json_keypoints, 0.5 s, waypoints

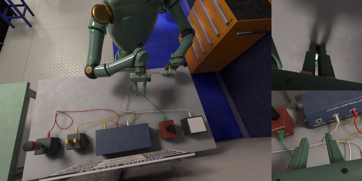R 555 -264 173, 71 -41 -57, -49 -87 0, 33. L 489 47 13, 0 -1 -100, 73 -68 0, 7. Base. Camera 744 -452 840, -31 24 -92, 54 84 4
{"right": {"points": [469.3, -215.3, 240.8, 568.1, -241.5, 172.6, 542.0, -287.3, 172.8]}, "left": {"points": [489.4, 48.1, 132.7, 499.0, 38.1, 12.8, 479.4, 56.2, 12.7]}, "base": [0.0, 0.0, 0.000]}

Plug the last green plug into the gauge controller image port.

{"right": {"points": [418.2, -90.4, 240.8, 522.8, -65.4, 181.4, 510.8, -113.4, 163.4]}, "left": {"points": [515.3, 105.8, 196.3, 531.6, 52.2, 89.7, 522.1, 68.1, 82.1]}, "base": [-0.1, 0.0, 0.000]}
